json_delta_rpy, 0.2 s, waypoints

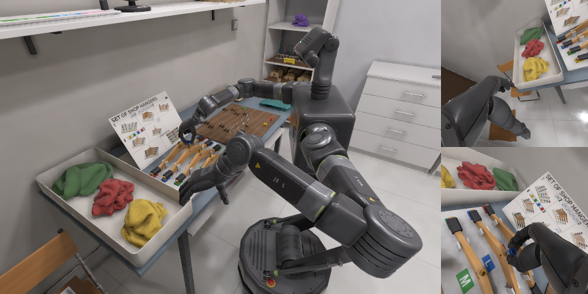R 564 -123 141, 0 0 -100, 99 11 0, 12, tips 15 31 124, 25 57 125, 6 59 125, -10 43 56, -22 42 51. L 356 382 294, 0 0 -100, -100 0 0, 96, tips 15 12 123, 21 -106 124, 4 -106 125, -13 -107 122, -28 -104 102. Base. Camera 233 851 806, 14 -81 -57, -99 -17 0

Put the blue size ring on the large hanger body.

{"right": {"position": {"x": 1.0, "y": 1.1, "z": -8.5}, "rotation": {"roll": 0.1, "pitch": -1.4, "yaw": 0.0}, "grip": 0.01, "thumb": {"thumb_x": 1.8, "thumb_y": 19.1, "thumb_z": -6.1}, "index": {"index_x": -2.1, "index_y": -8.0, "index_z": -3.0}, "middle": {"middle_x": 0.0, "middle_y": -10.1, "middle_z": -4.6}, "ring": {"ring_x": -0.1, "ring_y": 0.3, "ring_z": -0.2}, "little": {"little_x": 0.6, "little_y": -0.8, "little_z": 0.2}}, "left": {"position": {"x": 0.2, "y": 0.3, "z": -0.2}, "rotation": {"roll": 0.2, "pitch": -0.1, "yaw": 0.0}}}
